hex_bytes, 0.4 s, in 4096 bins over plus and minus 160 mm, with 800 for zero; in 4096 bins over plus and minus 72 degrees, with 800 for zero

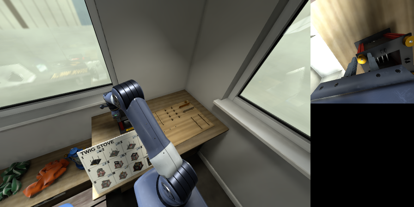R -288 652 513, 0 100 0, -32 0 95, 33. Base. Camera 813, 0 69 73, 100 0 0

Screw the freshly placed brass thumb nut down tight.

8017F68028007FD2B6B29800800800
